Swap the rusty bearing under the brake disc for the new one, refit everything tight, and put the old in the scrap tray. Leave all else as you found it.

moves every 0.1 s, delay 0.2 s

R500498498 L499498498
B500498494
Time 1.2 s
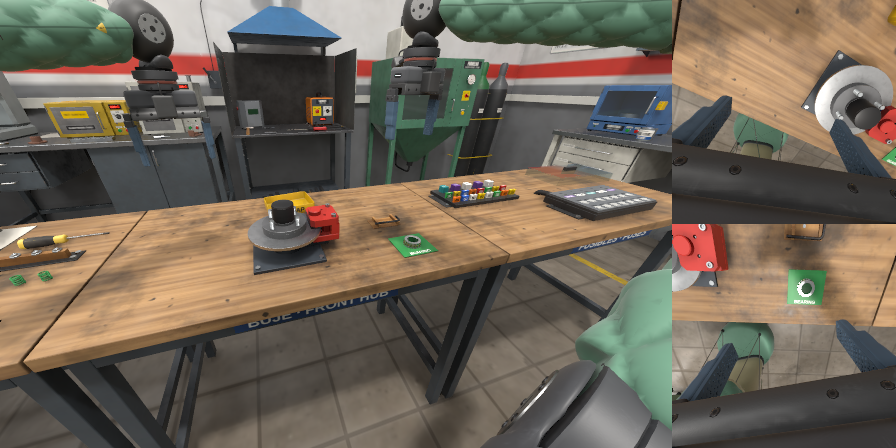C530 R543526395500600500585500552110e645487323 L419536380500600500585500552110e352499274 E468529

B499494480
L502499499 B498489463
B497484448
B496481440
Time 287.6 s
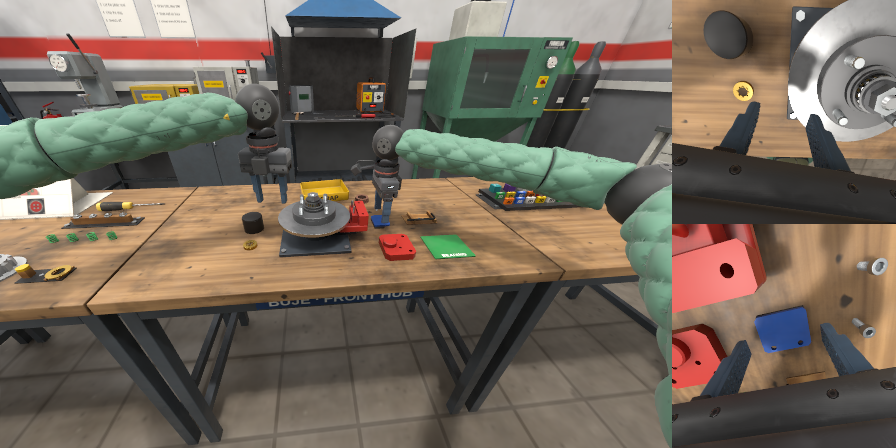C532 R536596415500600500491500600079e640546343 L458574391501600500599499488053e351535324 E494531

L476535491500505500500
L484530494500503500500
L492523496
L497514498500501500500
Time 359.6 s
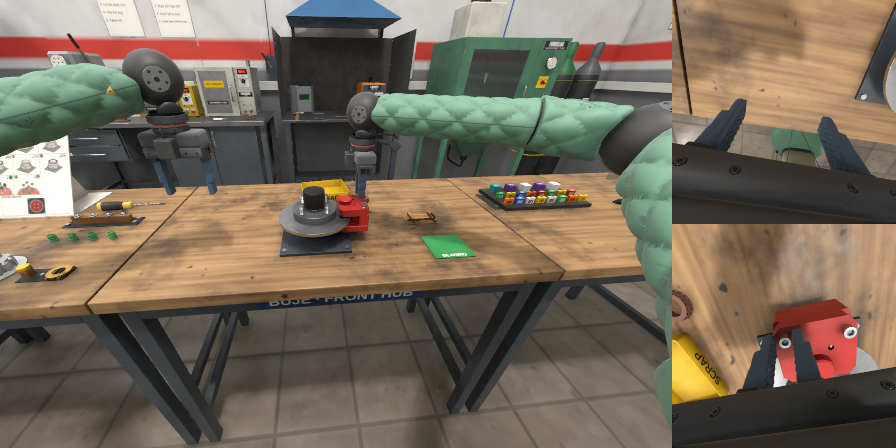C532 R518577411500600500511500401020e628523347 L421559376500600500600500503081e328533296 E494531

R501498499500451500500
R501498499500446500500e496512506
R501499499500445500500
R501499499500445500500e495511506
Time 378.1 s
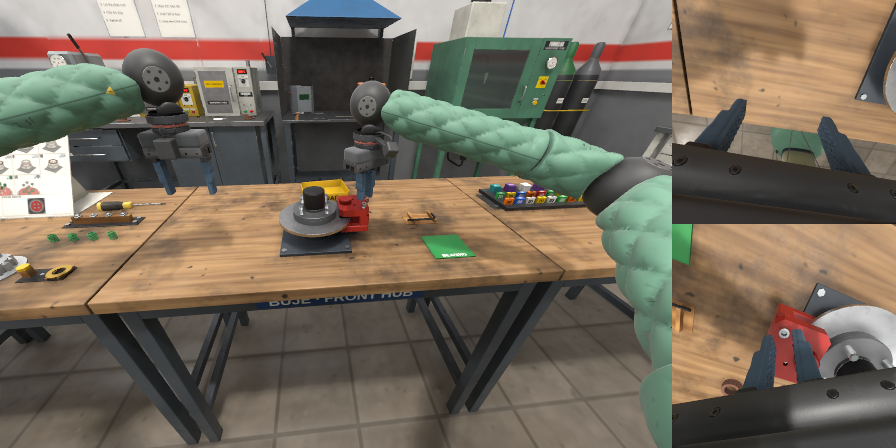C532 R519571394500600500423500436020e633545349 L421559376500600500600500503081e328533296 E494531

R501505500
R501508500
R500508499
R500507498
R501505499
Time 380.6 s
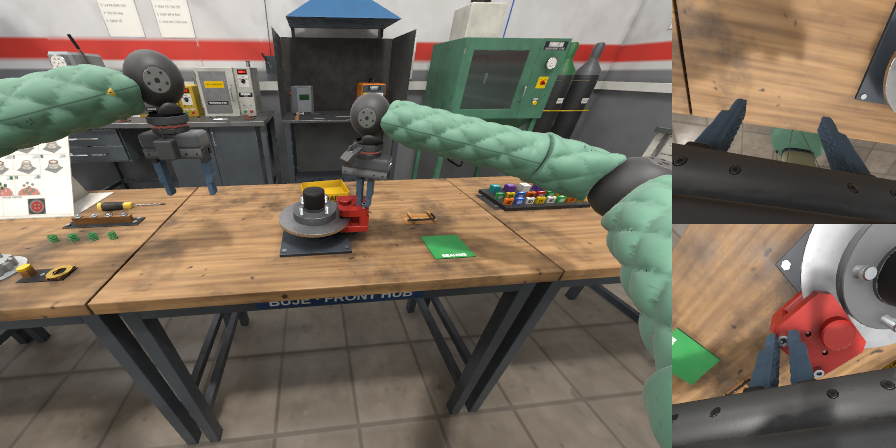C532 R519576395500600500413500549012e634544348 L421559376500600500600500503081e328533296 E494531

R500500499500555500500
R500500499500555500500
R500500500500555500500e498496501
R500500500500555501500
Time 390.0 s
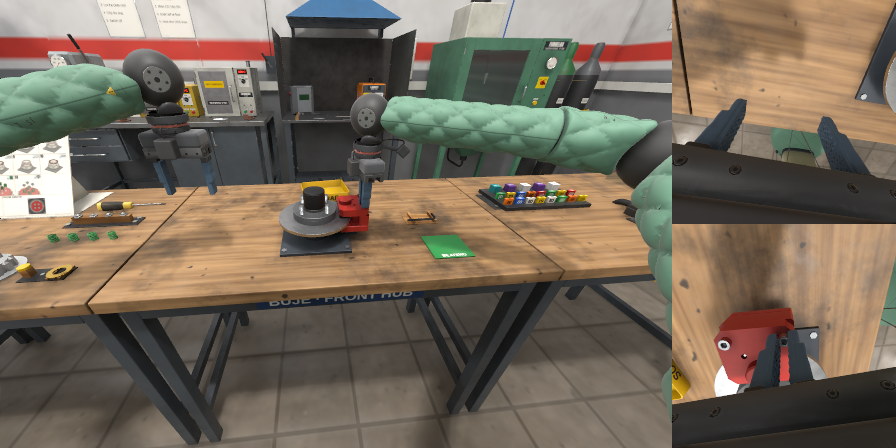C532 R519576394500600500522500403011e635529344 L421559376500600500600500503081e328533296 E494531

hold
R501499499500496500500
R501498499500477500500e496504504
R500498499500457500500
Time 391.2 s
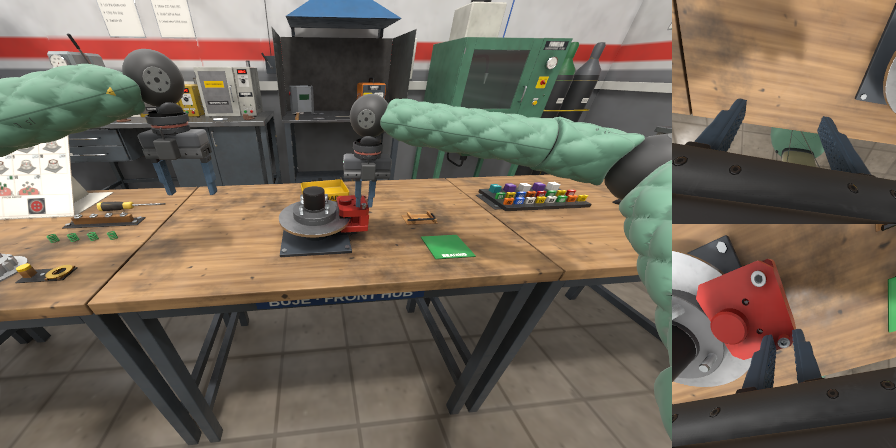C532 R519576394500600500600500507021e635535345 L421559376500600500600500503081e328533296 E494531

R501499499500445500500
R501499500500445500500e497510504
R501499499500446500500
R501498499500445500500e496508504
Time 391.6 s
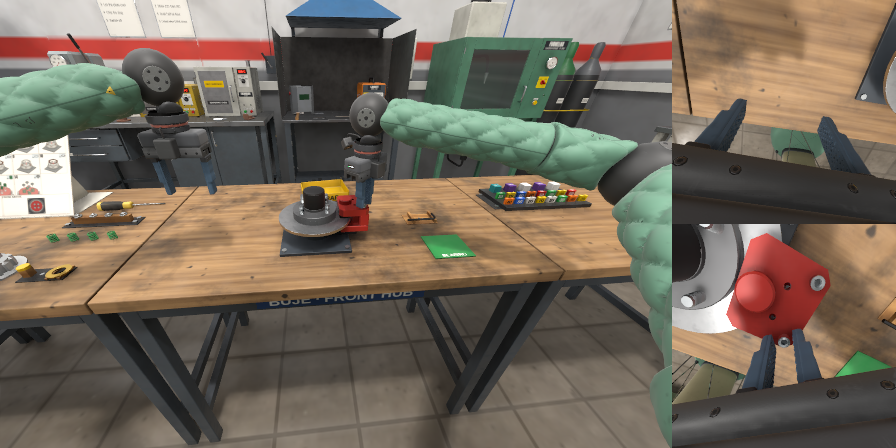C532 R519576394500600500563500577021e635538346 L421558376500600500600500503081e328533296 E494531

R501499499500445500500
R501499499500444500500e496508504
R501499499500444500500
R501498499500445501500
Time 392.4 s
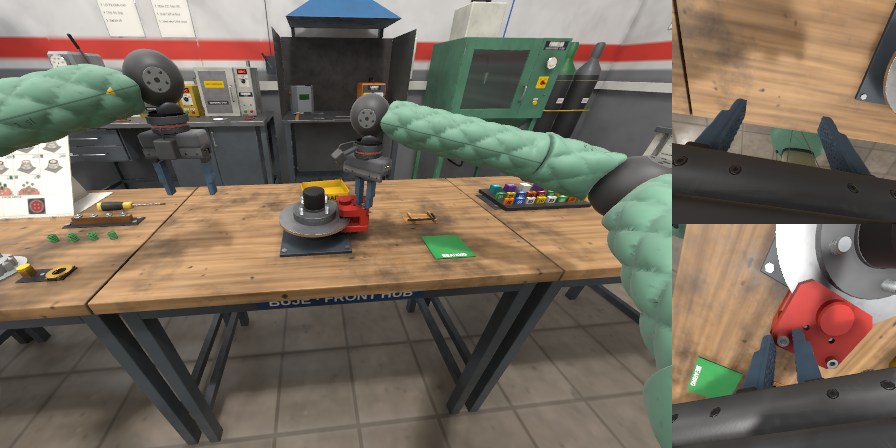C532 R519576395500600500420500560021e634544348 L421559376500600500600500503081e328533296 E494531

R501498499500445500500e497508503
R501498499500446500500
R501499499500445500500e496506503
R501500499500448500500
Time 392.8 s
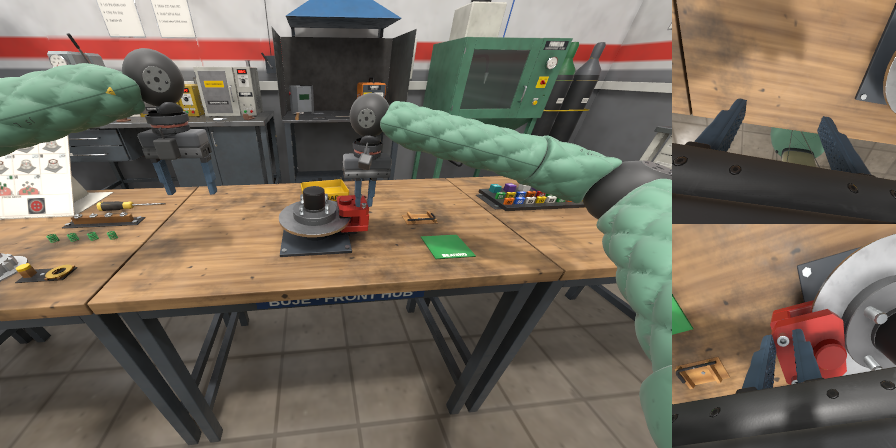C532 R519576394500600500401500484021e634547348 L421559376500600500600500503081e328533296 E494531

R501498499500467500500
R501498499500487500500
hold
R501499499500500500480
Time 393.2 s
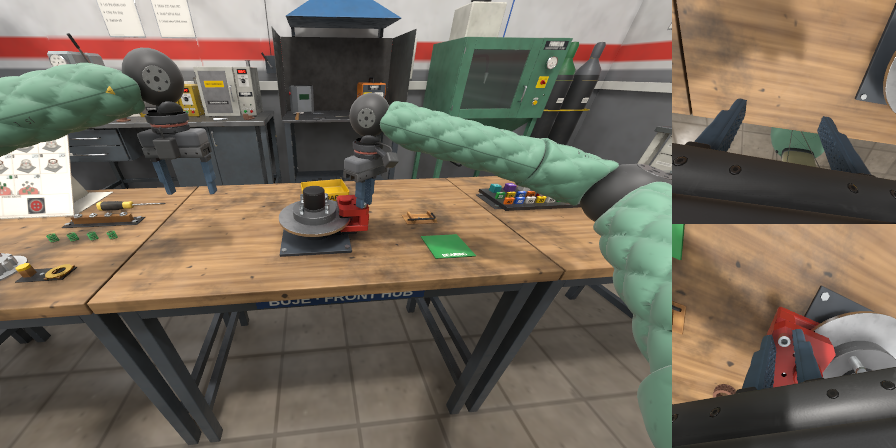C532 R519576394500600500427500432021e633548349 L421558376500600500600500503081e328533296 E494531

hold
hold
hold
R501499499501504501500
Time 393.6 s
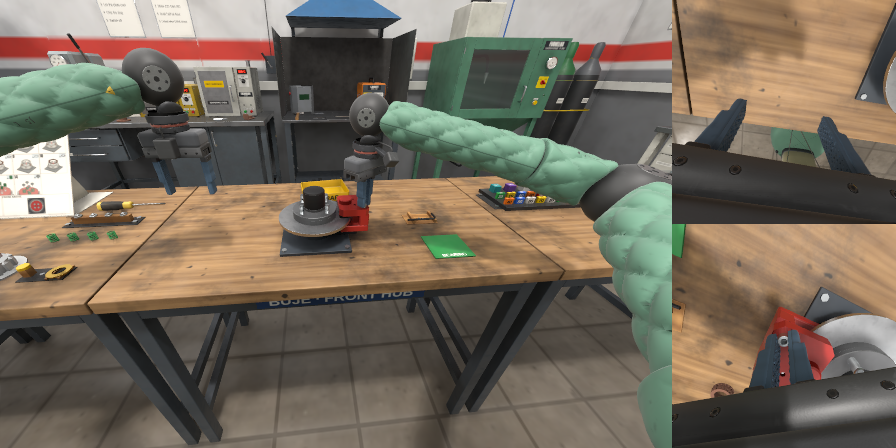C532 R519576394500600500427500431011e633548349 L421558376500600500600500503081e328533296 E494531

R501499499501523500500
R501499499500543500500e498496501
R501499499500553500500
R501499499500554500500
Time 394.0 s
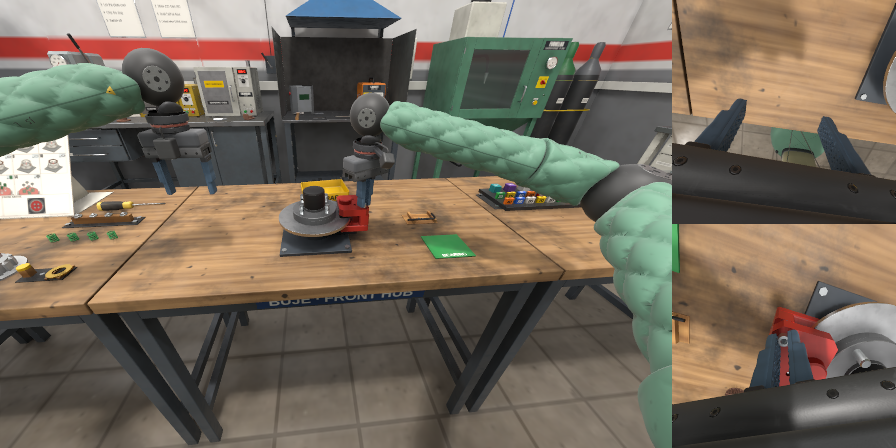C532 R519576394500600500414500449011e634548349 L421558376500600500600500503081e328533296 E494531

R501499499500555500500e498497501
R501499499500555500500
R501499499500556500500
R500499499500556500500e498496501
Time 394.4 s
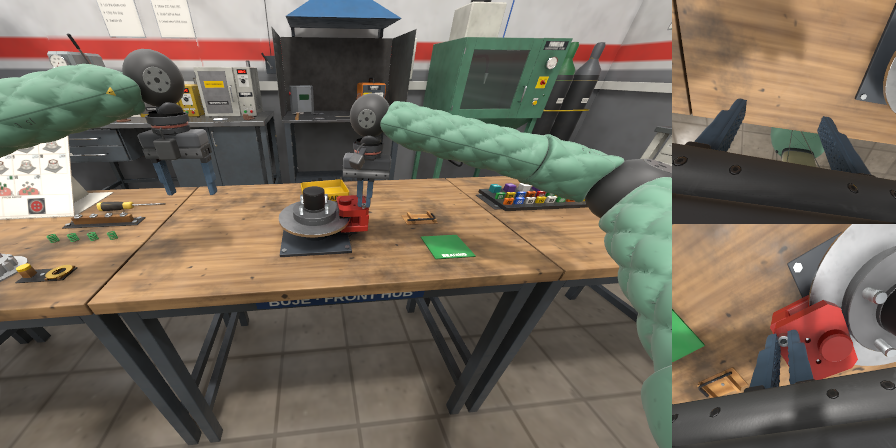C532 R519576394500600500403500525011e634546348 L421559376500600500600500503081e328533296 E494531

R500499499500555500500
R500499499500556500500e497494501
R500499499500555500500
R500499500500554500500
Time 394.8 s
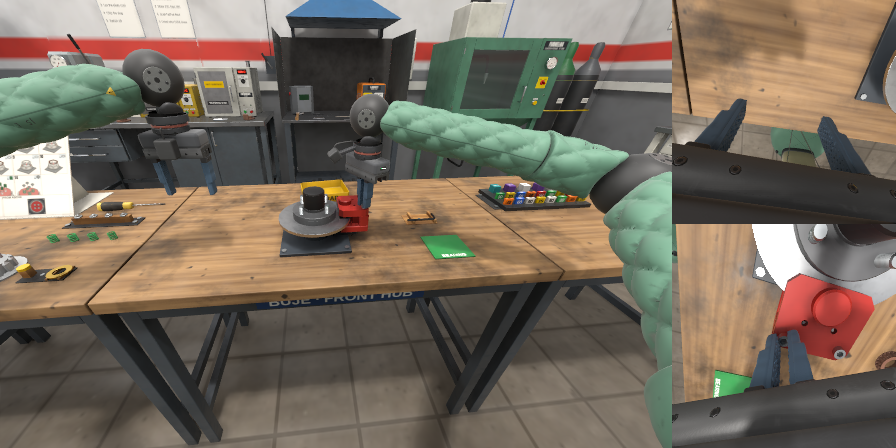C532 R519576395500600500453500588011e634543348 L421559376500600500600500503081e328533296 E494531

R500499500500555500500e498496501
R500499500500556501500
R500499500501556500500e499494500
R500499500501556500500
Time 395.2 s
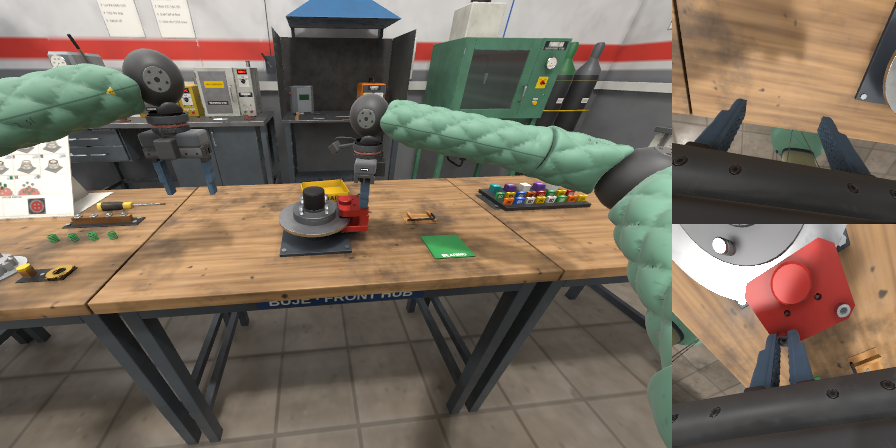C532 R519576394500600500529500596011e635540347 L421559376500600500600500503081e328533296 E494531

R500499500500555500500
R500499500500556501500e497496501
R500499500501556500500
R500499501501554500500e498493500
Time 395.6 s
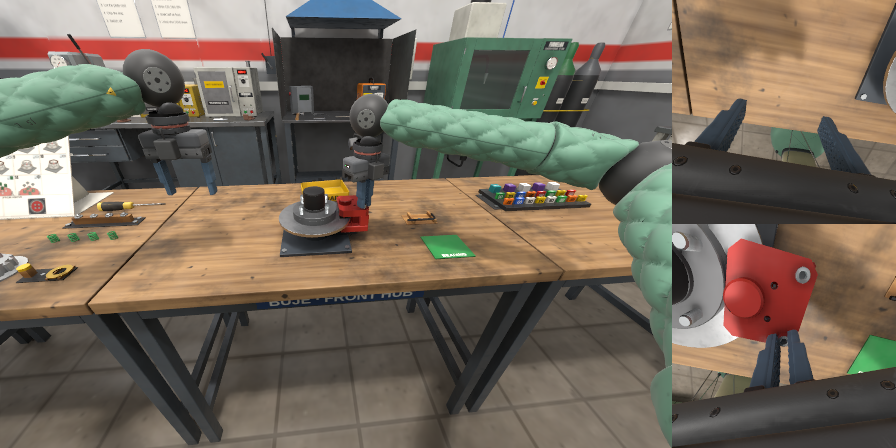C532 R519576394500600499590500544011e635538346 L421559376500600500600500503081e328533296 E494531

R500499501501555500500
R501499501501556500500
R501499501501556500500e498493500
R501499501501556500500
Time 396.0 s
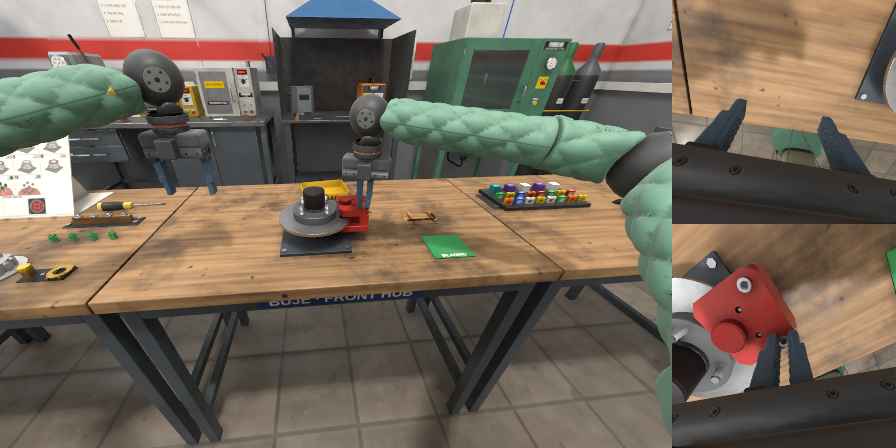C532 R519576394500600499594500467011e635534346 L421559376500600500600500503081e328533296 E494531

R501499500501555500500
R501499500501551500500e497493500
R501499500501534500500
hold
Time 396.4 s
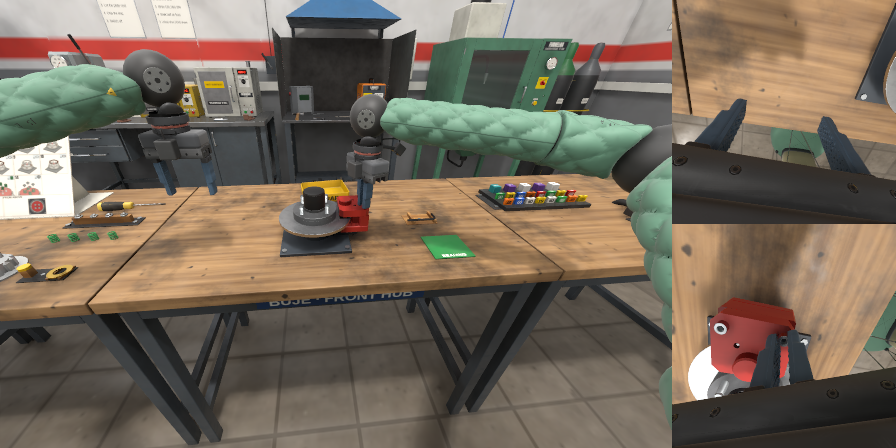C532 R519577394500600499542500409011e635531345 L421559376500600500600500503081e328533296 E494531

hold
hold
R501499500500500500510
hold
hold
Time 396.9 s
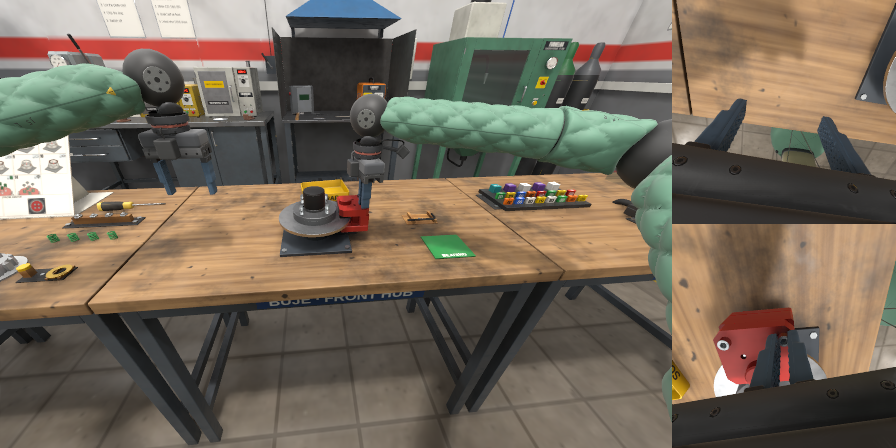C532 R519576394500600500523500403011e635528344 L421559376500600500600500503081e328533296 E494531

hold
R501498499501487500500
R501498499501466500500
R501499499500451500500e496509505
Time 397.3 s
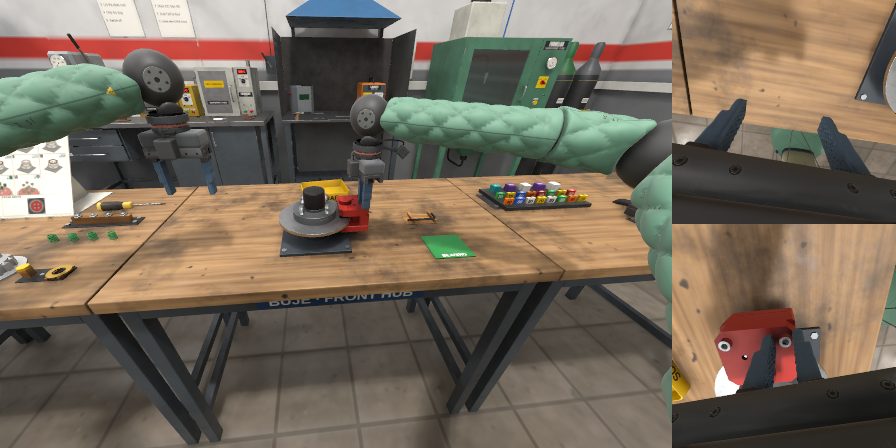C532 R519577395500600500524500403021e635528344 L421559376500600500600500503081e328533296 E494531

R501499499500445500500
R501498499500445500500
R501499499500444500500e497512505
R500499499500445500500
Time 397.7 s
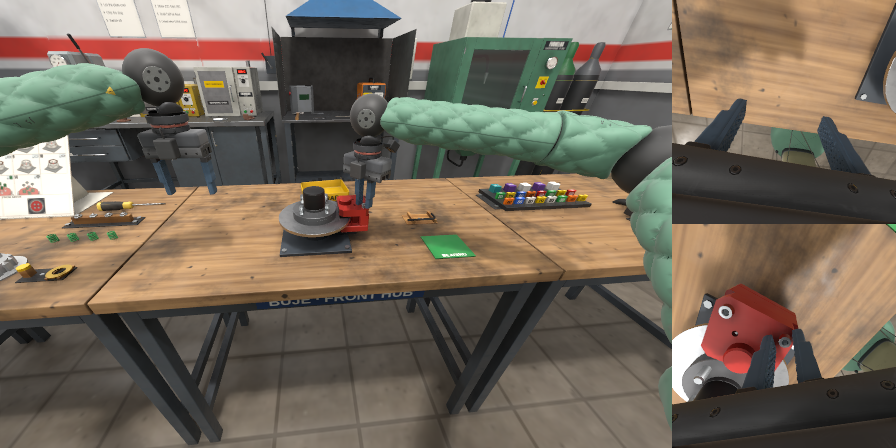C532 R519576395500600500581500441021e635531345 L421559376500600500600500503081e328533296 E494531

R500499499500445500500
R501499499500444500500e496511505
R501499499500444500500
R501498499500444500500e497509504
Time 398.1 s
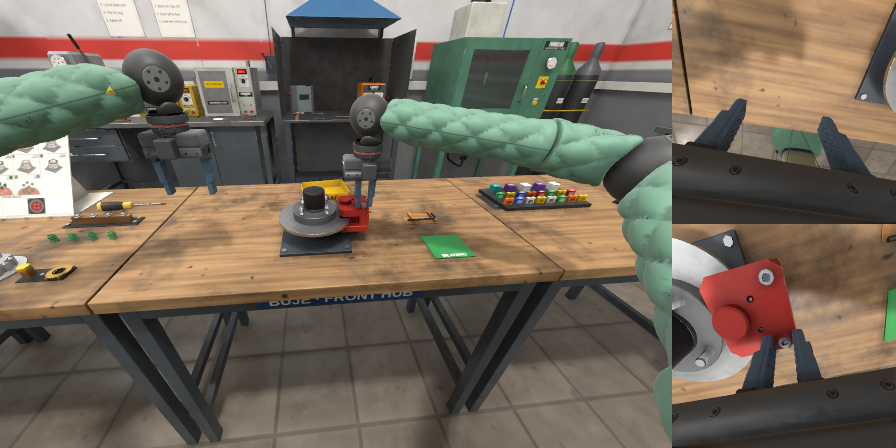C532 R519576395500600500599500517021e635535346 L421559376500600500600500503081e328533296 E494531

R501499499500445500500
R501499499500445500500
R500499498500445500500e496508504
R501498499501444500500
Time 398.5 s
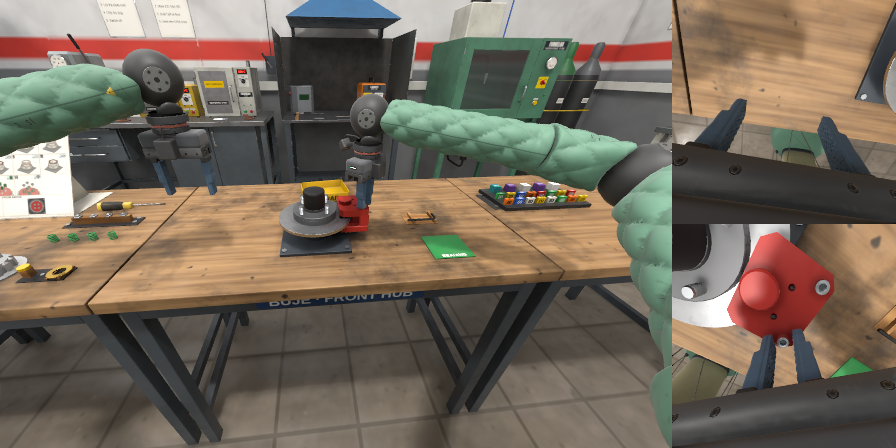C532 R519577395500600500556500583021e635539346 L421559376500600500600500503081e328533296 E494531

R501498499501446500500
R501499499500445500500e496510504
R501499499500444500500
R501499499500444500500
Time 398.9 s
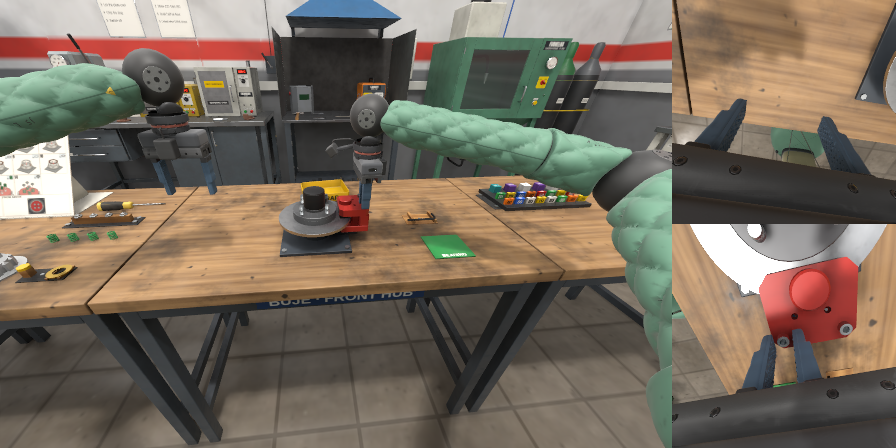C532 R519576394500600500479500598021e635542347 L421559376500600500600500503081e328533296 E494531

R501499499500445500500e495507504
R501499499500445500500
R501498499500444500500
R501499499500444500500e495508504
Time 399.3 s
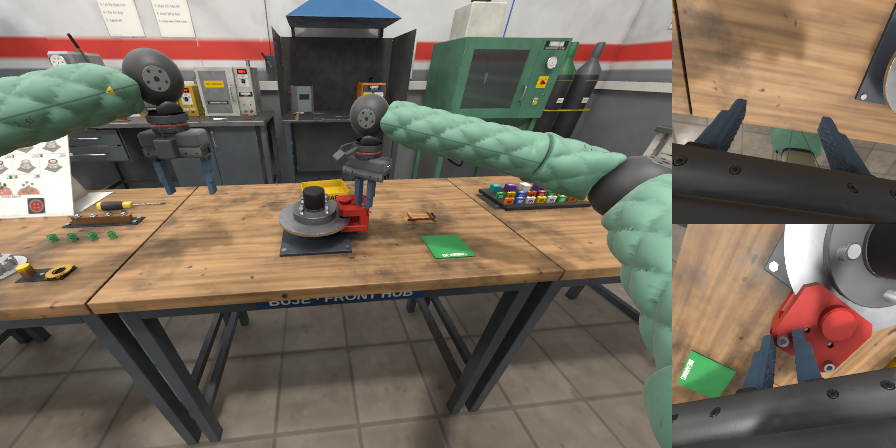C532 R519576395500600500415500553021e634544348 L421558376500600500600500503081e328533296 E494531

R500498499500446500500
R501498499500446500500
R501499499500444500500e497509503
R501500499500455500500
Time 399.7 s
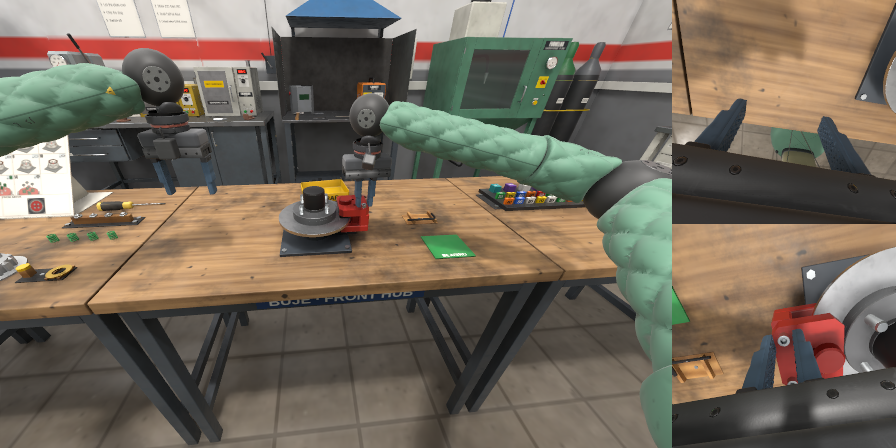C532 R519576394500600500403500476021e634546348 L421559376500600500600500503081e328533296 E494531

R500498499500477501500
hold
hold
R501499499501500500480
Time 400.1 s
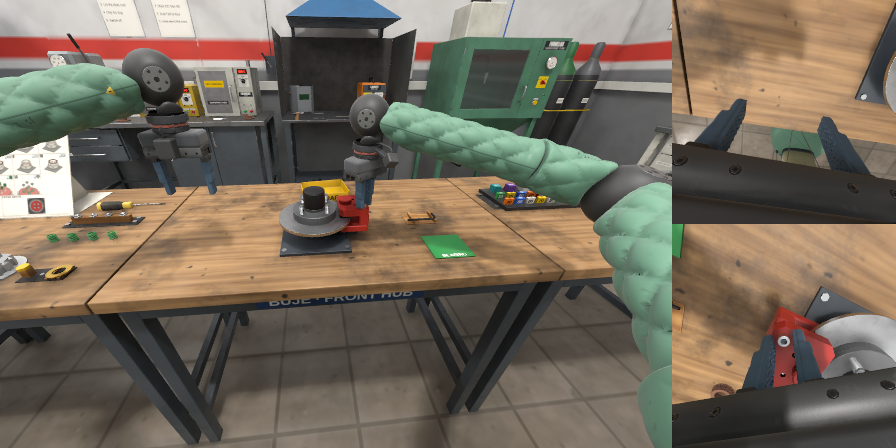C532 R519576394500600500427500431021e633548349 L421559376500600500600500503081e328533296 E494531

hold
hold
hold
hold
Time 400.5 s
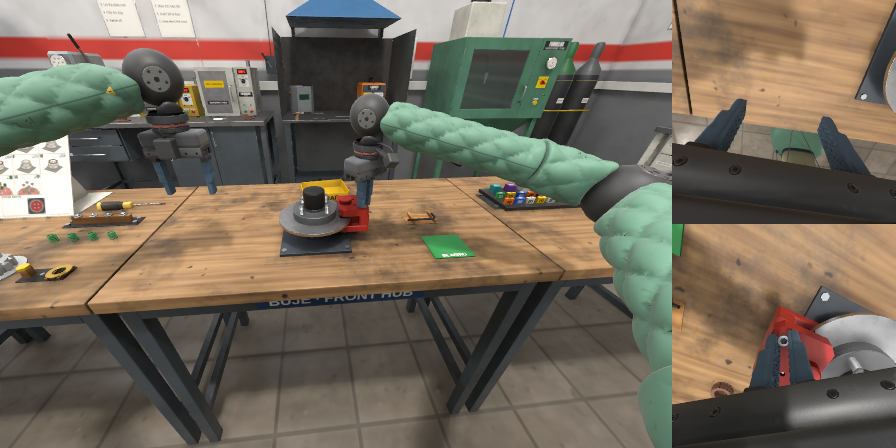C532 R519576395500600501427500431011e634548349 L421558376500600500600500503081e328533296 E494531

hold
R501499499499512500500
R501499499499534500500
R501499499500550500500e498496501
R501499499500554500500
R501499499500555500500
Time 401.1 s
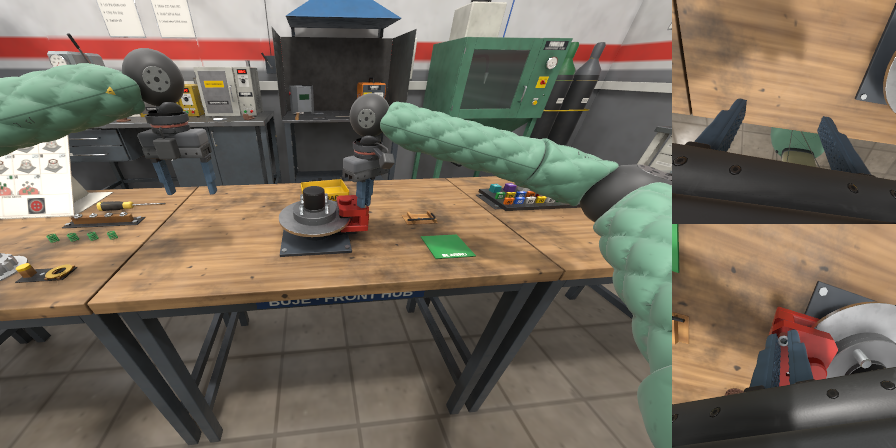C532 R519576395500600500414500449011e634548349 L421559376500600500600500503081e328533296 E494531

R501499499500555500500e498497501
R501499499500555500500
R500499499500555500500e497494501
R500499499500556500500
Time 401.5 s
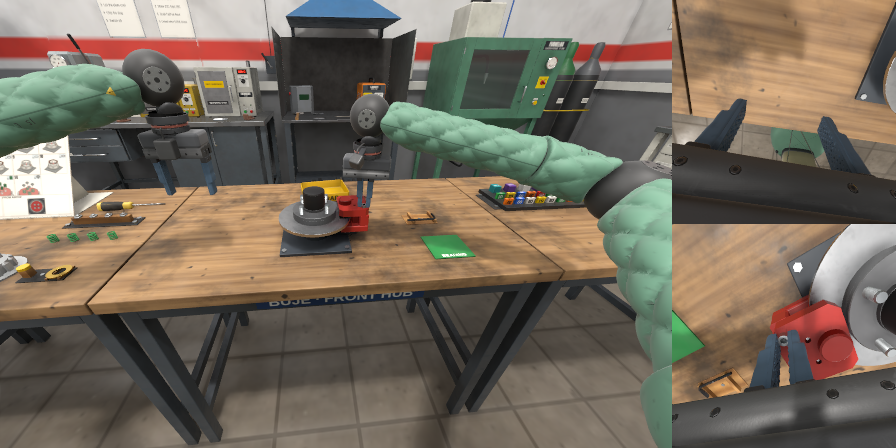C532 R519577395500600500403500526011e634546348 L421559376500600500600500503081e328533296 E494531

R500499499500555500500
R500499499500555500500e498496501
R500499499500555500500
R500499500500556500500
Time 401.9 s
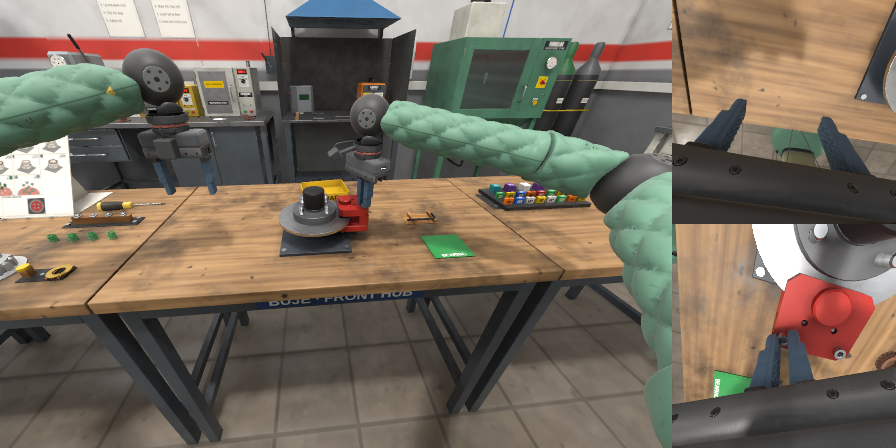C532 R519576395500600500452500588011e634543347 L421558376500600500600500503081e328533296 E494531

R499499500500555500500e498496501
R499499500500556500500
R499499500500556500500e497494501
R500499500501556500500
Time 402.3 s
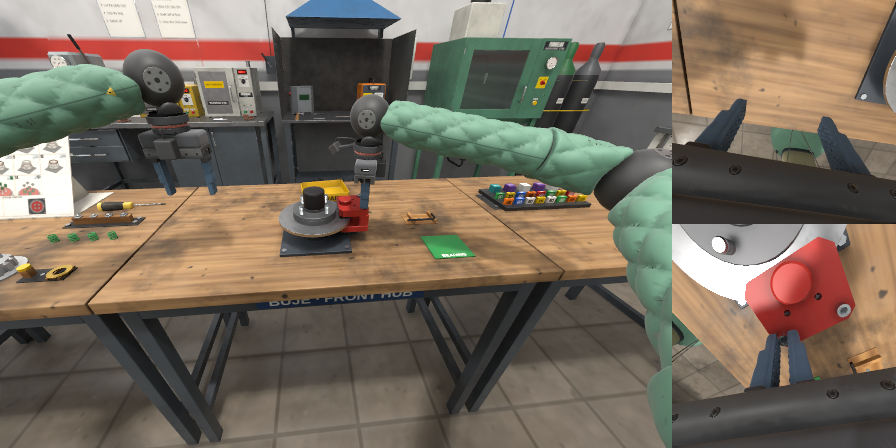C532 R519577394500600500529500596011e635540347 L421559376500600500600500503081e328533296 E494531

R500499501501556500500e497495501
R500499501501554500500
R500499501501555500500e497494501
R500499501501555500500
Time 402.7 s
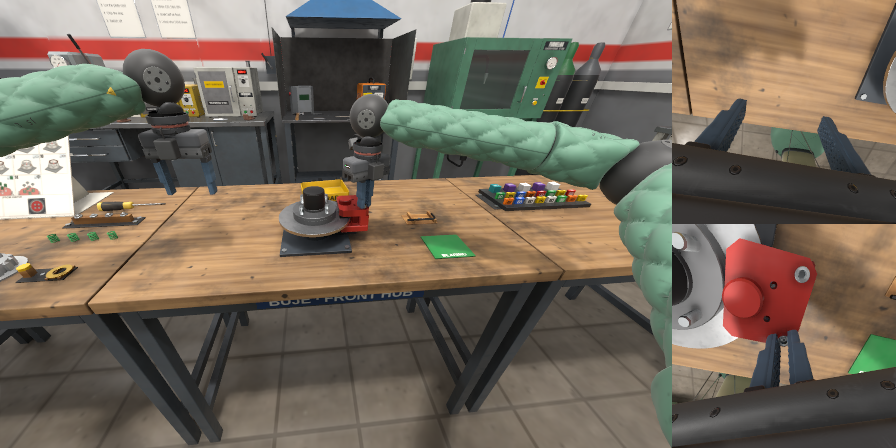C532 R519577394500600499590500544011e635537346 L421559376500600500600500503081e328533296 E494531

R500499501501555500500e498493500
R501499501501555500500
R501499501501556500500
R501499501501555500500e497492500
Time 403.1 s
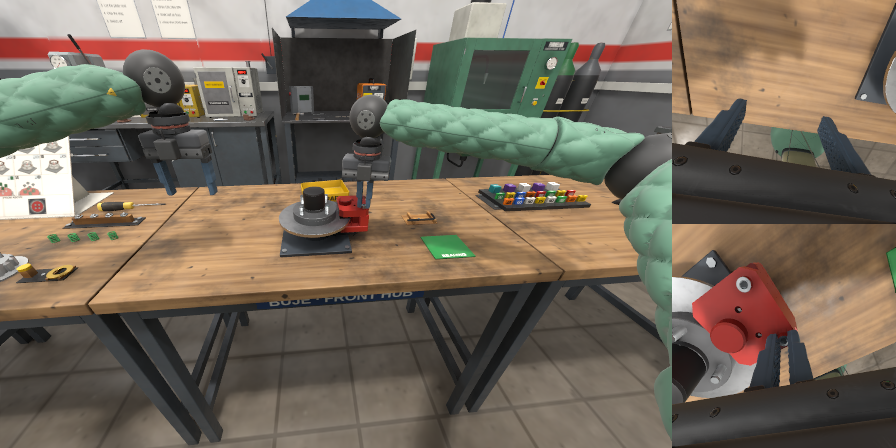C532 R519577394500600499594500467011e635534346 L421559376500600500600500503081e328533296 E494531

R501499501501554500500
R501499501501544500500
R502499500501523500500
hold
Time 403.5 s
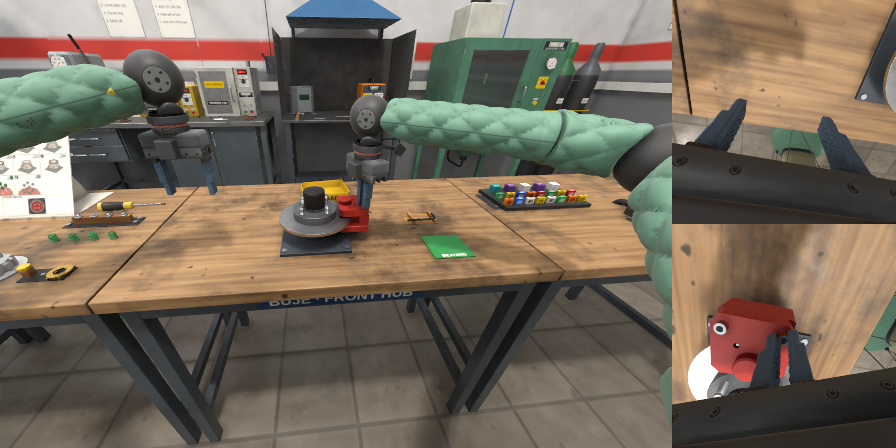C532 R519577394500600499542500409011e635530345 L421559376500600500600500503081e328533296 E494531

hold
hold
R501499500500499499510
hold
hold
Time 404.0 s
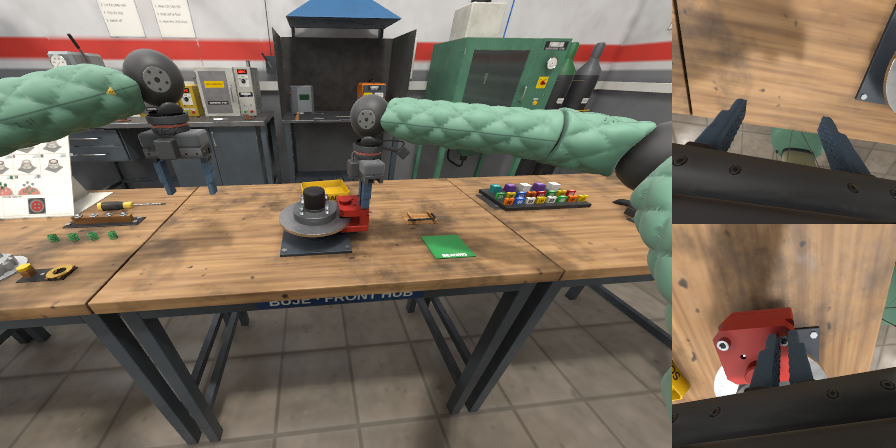C532 R519577394499600500522500402011e635529344 L421559376500600500600500503081e328533296 E494531

R502499500501500500500
hold
hold
hold
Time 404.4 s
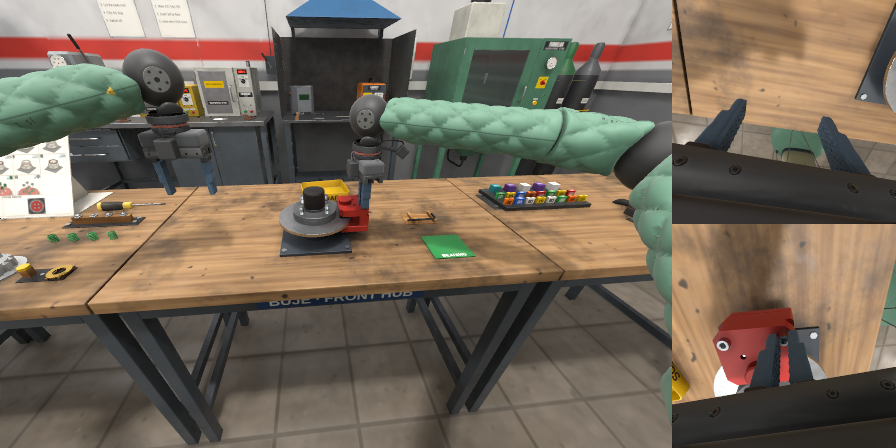C532 R519577394500600500522500402011e635529344 L421559376500600500600500503081e328533296 E494531

hold
R501498499500487500500
R500498499500466500500e497507504
R500499499500450500500
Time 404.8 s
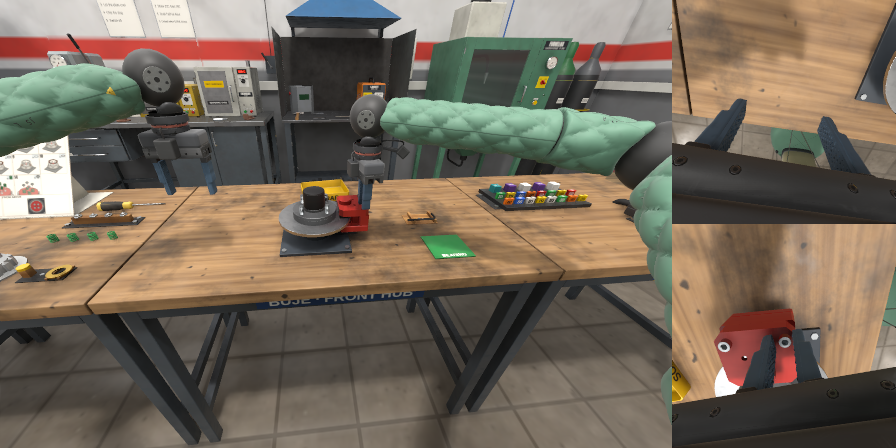C532 R519577394500600500524500403021e635529344 L421559376500600500600500503081e328533296 E494531

R500499499500446500500e497511505
R501499499500445500500
R501498499500444500500e497512505
R501499499500445500500
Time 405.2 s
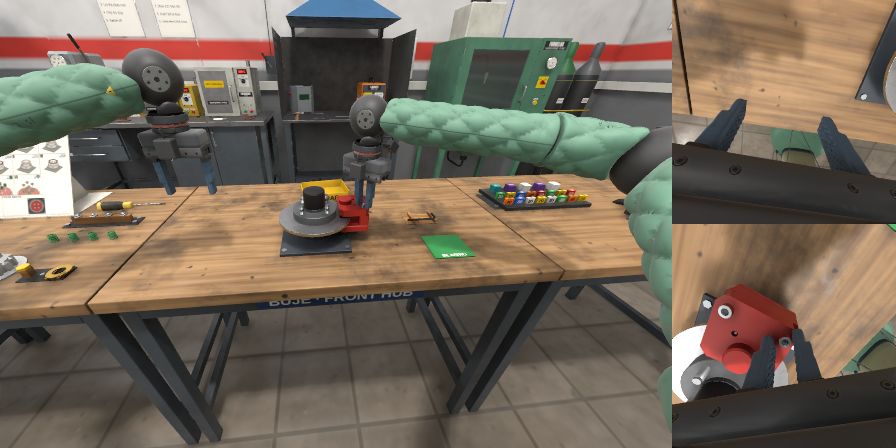C532 R519577395500600500581500441021e635532345 L421559376500600500600500503081e328533296 E494531

R501499499500445500500e497509504
R501499499500444500500
R501498499500444500500
R501499499500444500500e495510505
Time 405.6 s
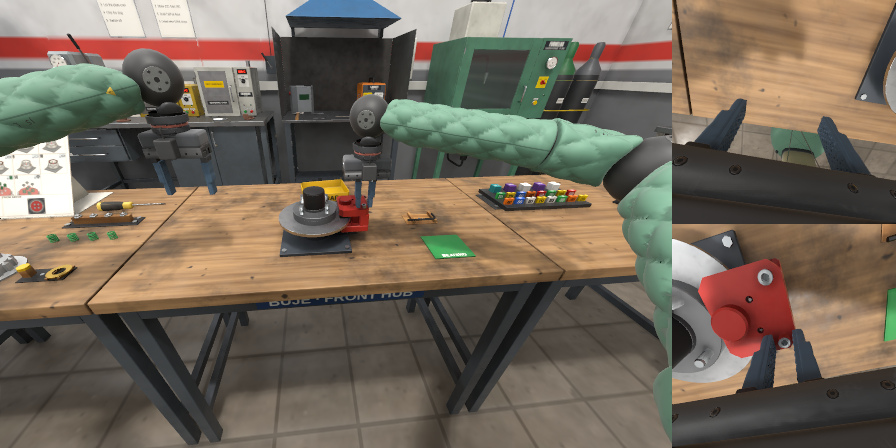C532 R519577394500600500599500517021e635535346 L421559376500600500600500503081e328533296 E494531

R501499499500446500500
R500499499500445500500
R500499499500444500500e497510504
R501498499500445500500
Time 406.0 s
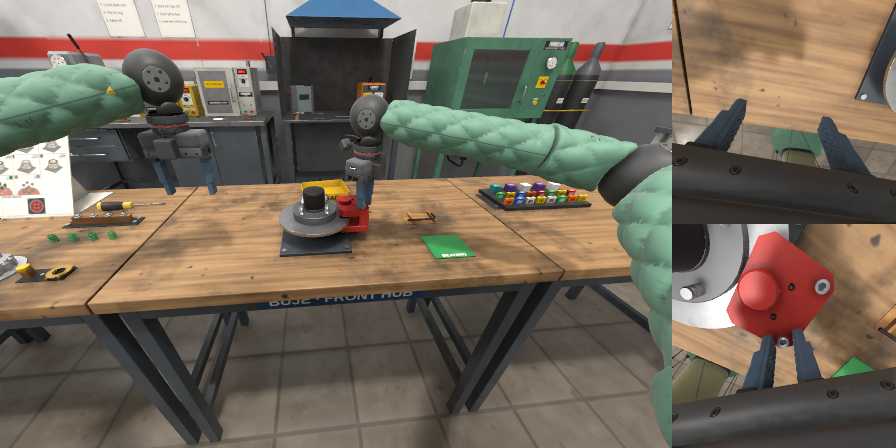C532 R519577395500600500555500583021e635539346 L421559376500600500600500503081e328533296 E494531

R501499499500444500500e498509503
R501499499500444500500
R501498499500445500500e496509504
R501499499500444500500
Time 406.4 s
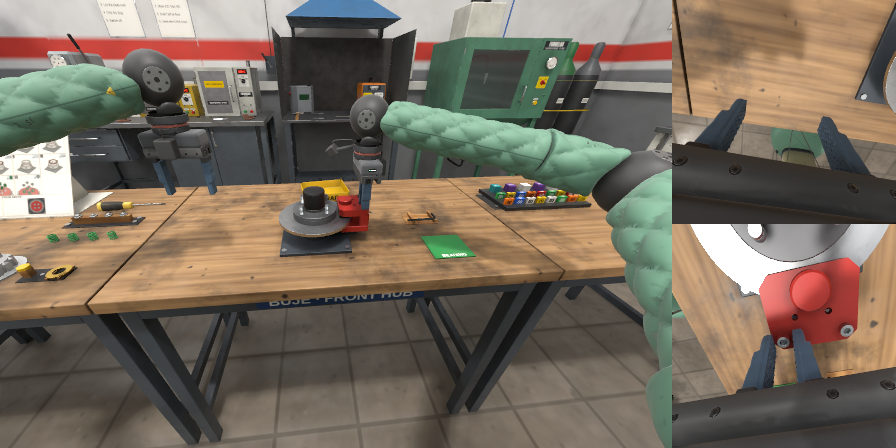C532 R519577395500600500479500598021e635542347 L421559376500600500600500503081e328533296 E494531

R501499499500445500500e497507503
R501499499500444500500
R501498499501445500500
R500499499500445501500e495509504
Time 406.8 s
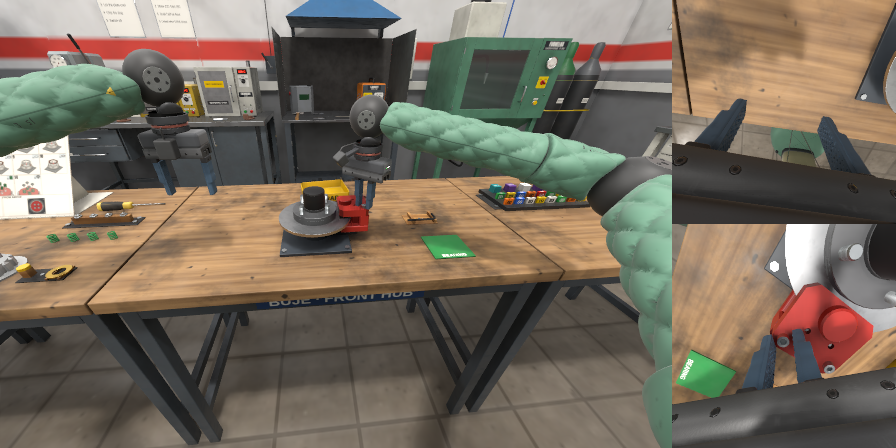C532 R519577395500600500414500552021e634544348 L421559376500600500600500503081e328533296 E494531

R501499499500446500500
R501498499500445500500
R501499499500444500500e497509503
R501499499500456500500
